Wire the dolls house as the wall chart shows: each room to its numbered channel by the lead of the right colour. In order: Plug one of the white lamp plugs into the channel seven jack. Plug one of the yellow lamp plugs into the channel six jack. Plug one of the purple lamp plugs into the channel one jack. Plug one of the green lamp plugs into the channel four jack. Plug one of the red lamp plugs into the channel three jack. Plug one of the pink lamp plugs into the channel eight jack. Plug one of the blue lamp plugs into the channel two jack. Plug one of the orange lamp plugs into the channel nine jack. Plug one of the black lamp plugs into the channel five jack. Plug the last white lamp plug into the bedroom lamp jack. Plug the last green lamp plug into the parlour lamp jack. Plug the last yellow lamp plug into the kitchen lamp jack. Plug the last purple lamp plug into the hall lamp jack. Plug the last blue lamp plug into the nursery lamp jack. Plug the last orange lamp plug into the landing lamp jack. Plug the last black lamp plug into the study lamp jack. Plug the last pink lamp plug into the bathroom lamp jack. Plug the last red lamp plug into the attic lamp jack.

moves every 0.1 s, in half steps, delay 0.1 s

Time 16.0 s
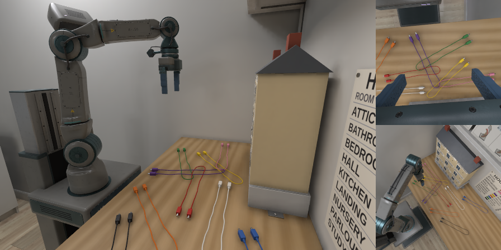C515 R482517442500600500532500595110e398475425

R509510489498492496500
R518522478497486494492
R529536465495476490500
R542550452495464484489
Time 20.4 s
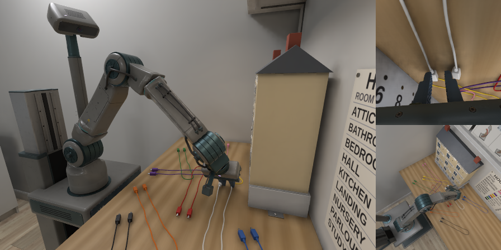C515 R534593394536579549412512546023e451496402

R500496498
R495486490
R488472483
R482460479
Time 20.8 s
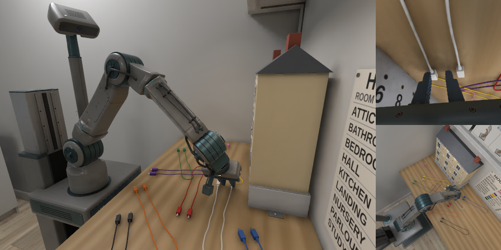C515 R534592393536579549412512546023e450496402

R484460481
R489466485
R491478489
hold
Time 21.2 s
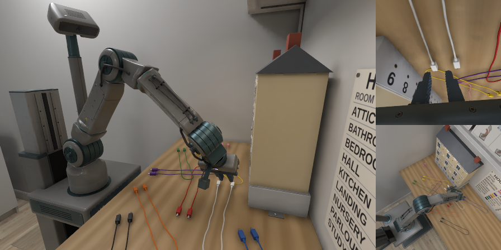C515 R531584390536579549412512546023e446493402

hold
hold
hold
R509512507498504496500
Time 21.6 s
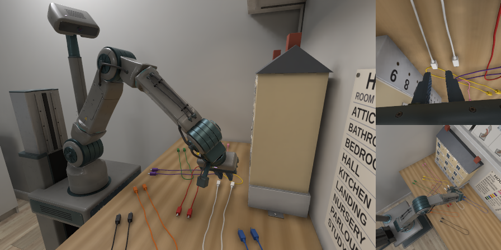C515 R530583389536579549412512546023e445492402

R519526514497510494500
R526538522495512492500
R528540524495512492500
R524534520495510494500
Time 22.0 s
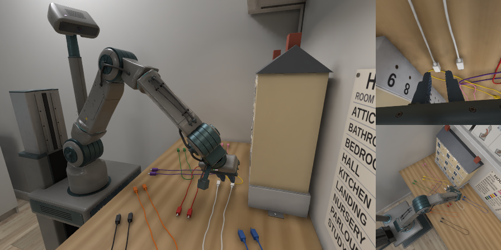C515 R533587391541579545415516550023e446493403

R515524515
R506514505
hold
R502500500
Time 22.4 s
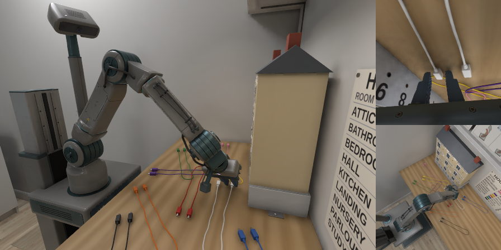C515 R537593395545579542418519553023e449494404

R500498500500500500477
hold
hold
hold
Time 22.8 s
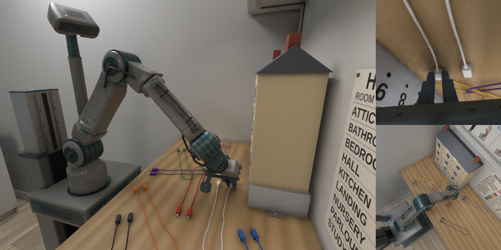C515 R537593395545579542418519553011e449494404

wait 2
R497478494
R493456491500502500500
R481434490498510500500
R467432495496522504500
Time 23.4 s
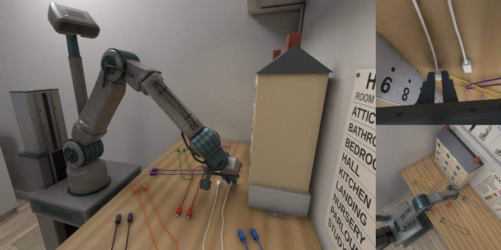C515 R536589394545579542418519554011e446492404

R457454508495540510500
R448484521493552515500
R444500527493560515500
R444500527493562517500
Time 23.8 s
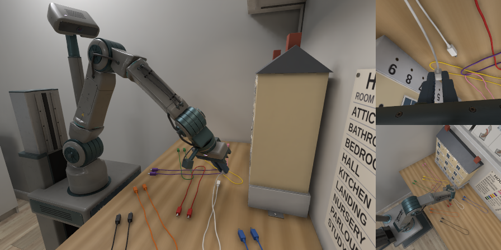C515 R528580395549583527433516572011e433484413

R448500527497562516500
R456502528501562514500
R464502527503562512500
R474500528505562510500
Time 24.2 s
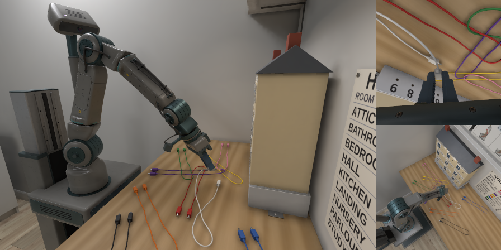C515 R518580400548588504468513594011e421478422

R496500526508562503500e496500543
R522500522509560493500
R563502515509550483500
R597504504508538475500
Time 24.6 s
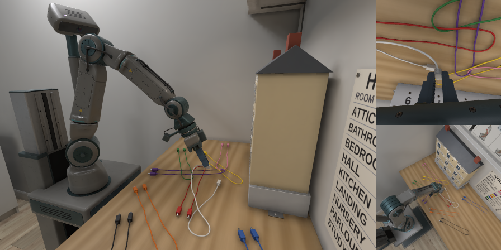C515 R516580406545589489510507599011e420478431

R608520493504526478500
R597536486502514482500
R573540484501506490500
R547532484
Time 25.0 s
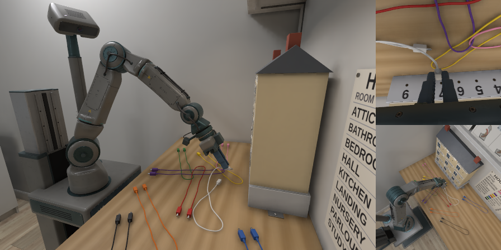C515 R536583405554582482530501595011e435485437

R521516492500500498500
R508506497
hold
hold
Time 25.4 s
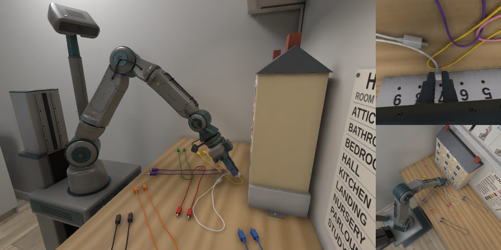C515 R542588403556581482531500595011e442488436

hold
R514496497
R526492494
R528496494
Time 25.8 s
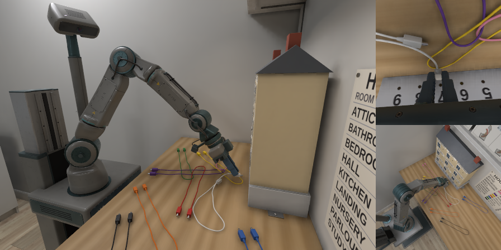C515 R543587403556581482531500595011e443488436

R522498494
R518500494
R517502492
R522500494
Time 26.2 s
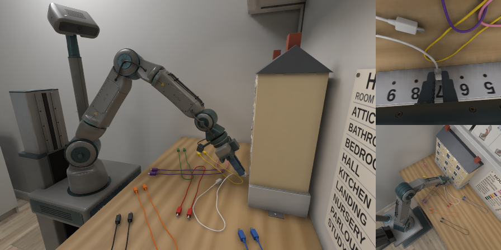C515 R548587402555581482531500595011e446490435

R526500494
R524500494
hold
R514500497
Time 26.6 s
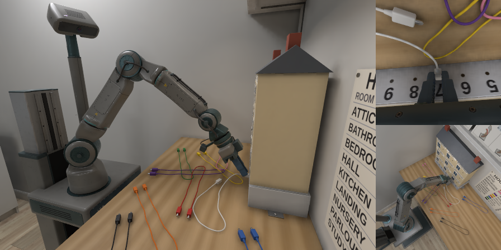C515 R550587401554582482531500595011e448492435

hold
R512500497
R504500500
R498500502
R496500502
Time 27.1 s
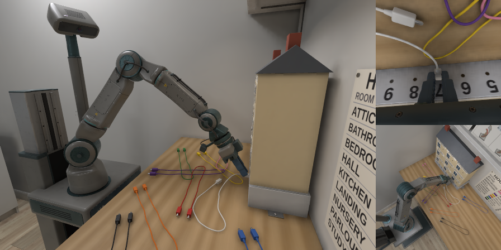C515 R550587401554582482531500595011e448492435

hold
hold
R496498500500500500512
hold
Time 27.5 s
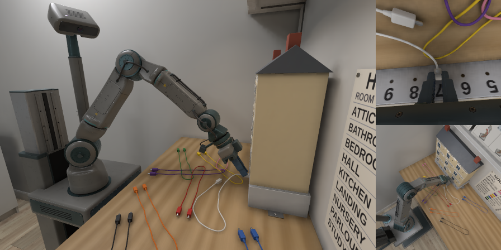C515 R550587401556581481531500595011e447491435

hold
hold
R492492503
R479474508
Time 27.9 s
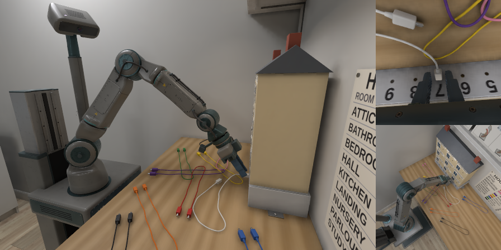C515 R550587401556581481531500595023e447491435

R451456516
R418448527
R399450539500494500500
R400458547500482500500
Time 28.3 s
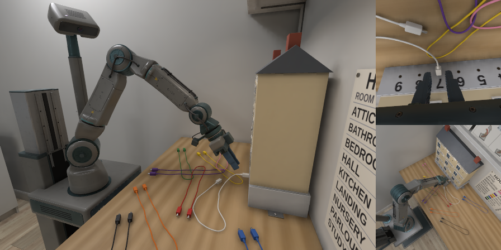C515 R540579404556581481531500595023e436485437

R426472549500466502500
R464488549500454502500
R494498549500444502500
R504502550500438500500e505500467
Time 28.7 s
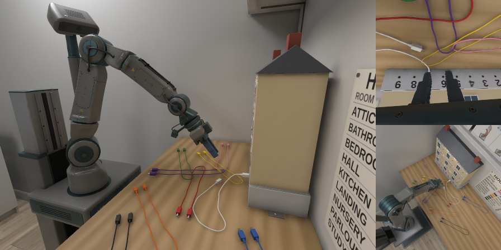C515 R525573414558581494511500599023e418478430

R502500550502436498500
R501500554502436498500
R501500552502434500500
R501500552502434500500
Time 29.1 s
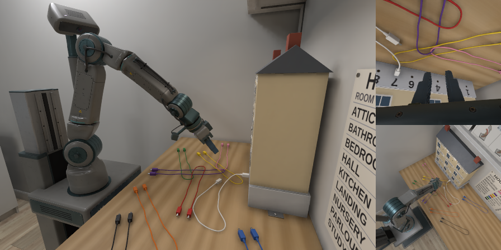C515 R525574425556581519468500595023e420478424

R498500550502434500500
R498502548500436500500
R496502549500436498500
R496502549502436500500
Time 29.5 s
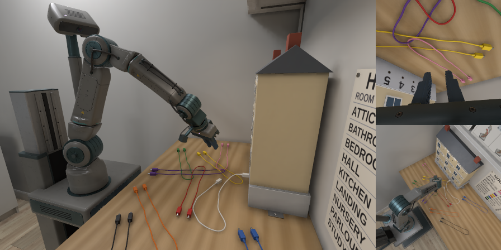C515 R525574435541581542429500570023e427480422

R494500547502436500500
R494502547502436500500
R494502545502436500500
R494502543502436500500e555530505
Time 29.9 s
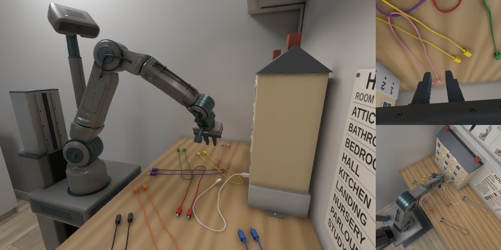C515 R524574445519580556405500531023e437485421

R494500543502436500500
R492500543500436500500
R493506539500438500500
R495520535502446500500
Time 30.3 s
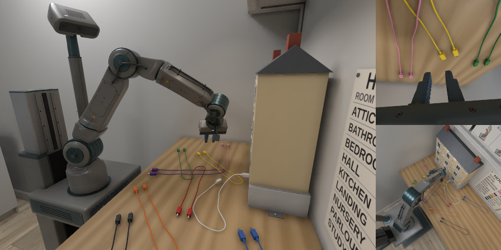C515 R523574454492580559401500486023e448491422

R496534526502458500500
R497544514500476500500
R499540506500490500500
R498524502
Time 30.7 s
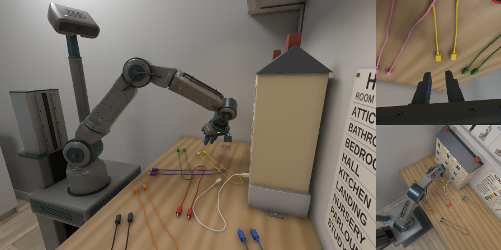C515 R522580459474580554410500457023e457498423

hold
R500500500500500500500
hold
hold
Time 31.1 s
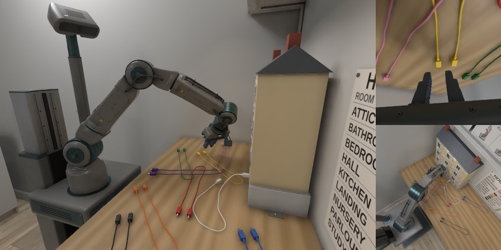C515 R522583459473580554410500456023e458499423

R496512504500502500500
R493528511500504500500
R490540519500504500500
R488542521500504500500
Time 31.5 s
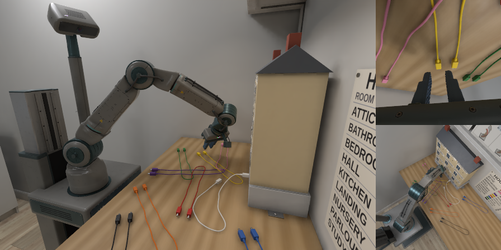C515 R521586460474580554410500457023e459499424

R490534519
R491524515
R495512508
R498504502
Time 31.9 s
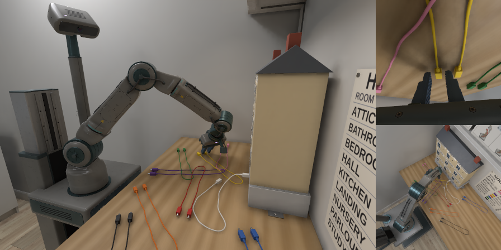C515 R519593464475580555409500458023e460500425

hold
R500500498500500500477
hold
hold
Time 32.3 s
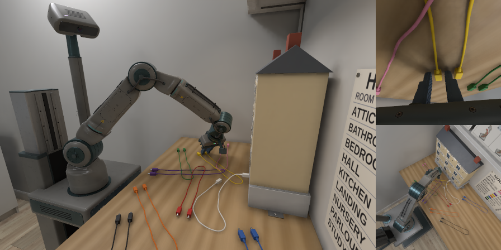C515 R519594465475580555409500458011e460501425

hold
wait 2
R503476494e491492507
R507452487500502500500
R506434481498512498500
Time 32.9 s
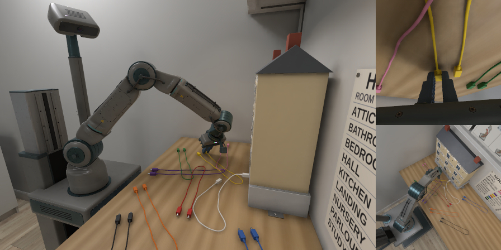C515 R520591464475580555409500458011e459500425

R504434480496526498500
R500454480494542499500
R496482482492554499500
R495500484490560499500
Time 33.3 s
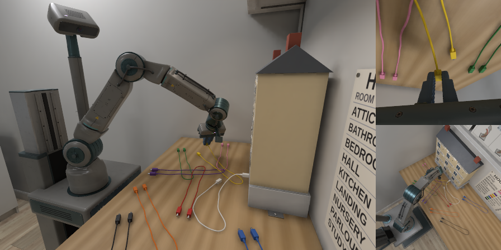C515 R520580460488582556402500479011e451493424

R494502482490562501500
R492502483490562501500
R494502480490562501500
R492500481490562503500
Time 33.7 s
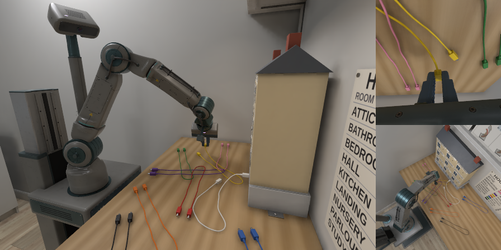C515 R519581456512585551403500523011e438485426

R492500481490562505500
R490502481490562505500
R490502477490562505500
R492500475493562507500
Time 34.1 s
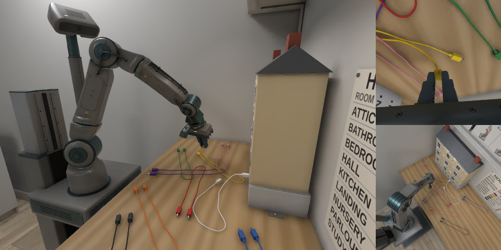C515 R517581452529589536422500563011e428481428

R496500472497564506500
R501500468496564504500
R507500463498564502500
R514500455500564500500
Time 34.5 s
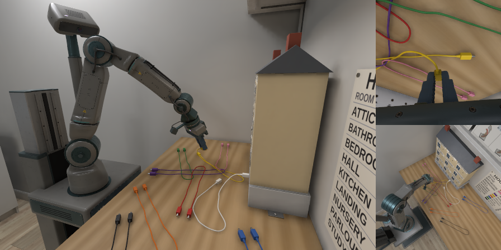C515 R517580446538591518457500590011e422479431

R522502448500564498500e502502528
R535500437499562492500e513506535
R552498427499560486500
R571498412498556478500
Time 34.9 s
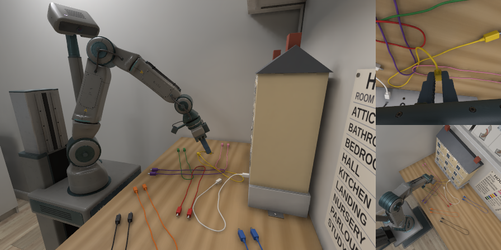C515 R522581435545589500500500600011e422479436

R584504406496546474500
R589520420496532478500
R585536438497520484500
R567540460
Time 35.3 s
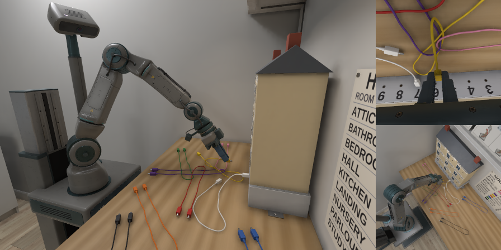C515 R539583418556581483529500596011e433484442

R546534478
R523518490500500498500
R508508497
hold
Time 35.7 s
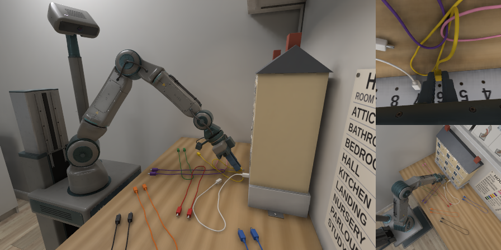C515 R548589414557580481531500595011e444490442

hold
hold
R510494495
R519490492
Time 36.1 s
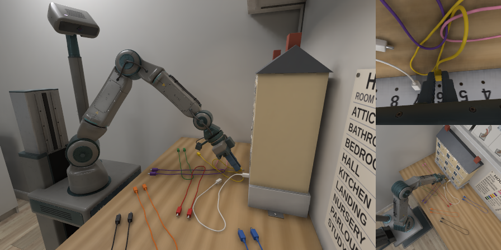C515 R547588414558580481531500595011e444490442

R521492492
R518498494
R518502494
R519502492
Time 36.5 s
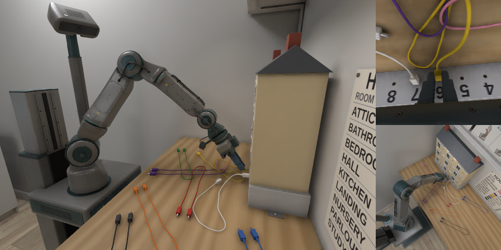C515 R552587412557580481531500595011e446492441

R521500492
R525500492
R523500492
hold
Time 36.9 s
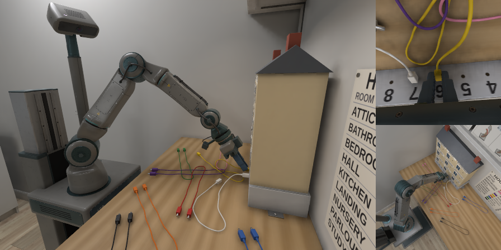C515 R554587411556581482531500595011e449493440

hold
R506500499
R498500502
R496500502
